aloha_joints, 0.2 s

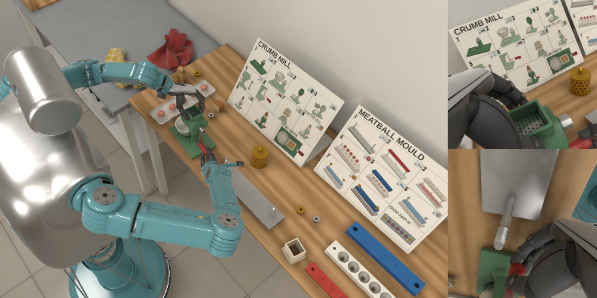R joints 75 49 -105 102 97 -20 165, 480 -90 916, 49 86 -13, -28 2 -96, 14, tips 17 32 124, 24 60 125, 6 62 125. L joints 60 25 -57 110 39 -77 71, 500 3 1042, -3 -43 -90, -100 9 -1, 40, tips 16 -19 124, 24 -74 126, 6 -74 125. Torso joints 359. Base. Camera -13 -752 2150, 37 42 -83, 76 -65 1
[1.041, 0.431, -0.990, 1.924, 0.675, -1.343, 1.235, 0.42, 0.016, -0.019, 0.124, 0.024, -0.074, 0.126, 0.006, -0.074, 0.125, 1.309, 0.857, -1.835, 1.781, 1.688, -0.343, 2.875, 0.14, 0.017, 0.032, 0.124, 0.024, 0.060, 0.125, 0.006, 0.062, 0.125, 0.359, 0.000, 0.000, 0.000]

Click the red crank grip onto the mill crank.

[1.031, 0.429, -1.000, 1.913, 0.668, -1.338, 1.234, 0.26, 0.016, -0.049, 0.116, 0.022, -0.058, 0.122, 0.006, -0.060, 0.122, 1.308, 0.856, -1.827, 1.777, 1.702, -0.351, 2.861, 0.00, 0.018, 0.059, 0.113, 0.021, 0.045, 0.120, 0.005, 0.050, 0.119, 0.359, 0.000, 0.000, 0.000]
